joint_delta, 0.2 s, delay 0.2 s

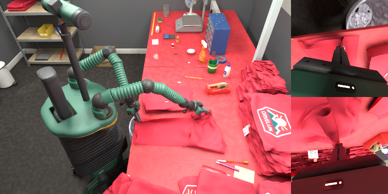R joints 27 71 -2 63 -39 -10 36, 741 -542 69, 74 -30 -60, 37 93 0, 3. L joints -26 57 49 105 -80 36 58, 295 -263 56, 13 -28 -95, 90 44 0, 4. Torso joints 633. Base. Camera -265 -1184 1275, 42 61 -68, 79 -61 -5

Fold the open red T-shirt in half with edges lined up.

R488521484487518491499501 L499510493501487514559497 T498 B500500500
